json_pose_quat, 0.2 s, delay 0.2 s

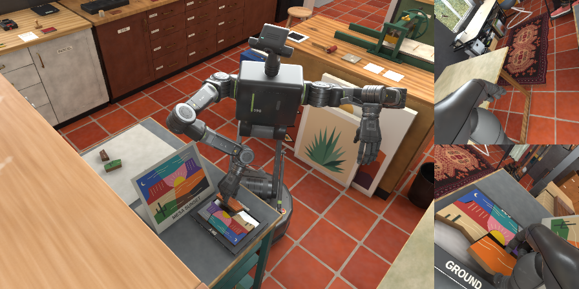R 446 -116 777, 0 0 -100, 85 -53 0, 22, tips 15 22 124, 15 72 125, 6 45 63, -10 43 56, -22 42 51. L 330 364 1041, 0 0 -100, -100 0 0, 96, tips 15 12 123, 21 -106 124, 4 -106 125, -13 -107 122, -28 -104 102. Base. Camera 1310 -62 1913, -73 -10 -68, -15 99 1
{"right": {"position": [0.446, -0.116, 0.777], "rotation": [0.001, 0.874, 0.486, 0.002], "gripper": 0.022, "thumb": [0.015, 0.022, 0.124], "index": [0.015, 0.072, 0.125], "middle": [0.006, 0.045, 0.063], "ring": [-0.010, 0.043, 0.056], "little": [-0.022, 0.042, 0.051]}, "left": {"position": [0.330, 0.364, 1.041], "rotation": [0.001, 0.708, -0.707, -0.002], "gripper": 0.096, "thumb": [0.015, 0.012, 0.123], "index": [0.021, -0.106, 0.124], "middle": [0.004, -0.106, 0.125], "ring": [-0.013, -0.107, 0.122], "little": [-0.028, -0.104, 0.102]}, "base": [0.000, 0.000, 0.000]}

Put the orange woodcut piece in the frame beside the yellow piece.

{"right": {"position": [0.446, -0.116, 0.756], "gripper": 0.007, "thumb": [0.016, 0.037, 0.121], "index": [0.017, 0.058, 0.122], "little": [-0.021, 0.041, 0.051]}}
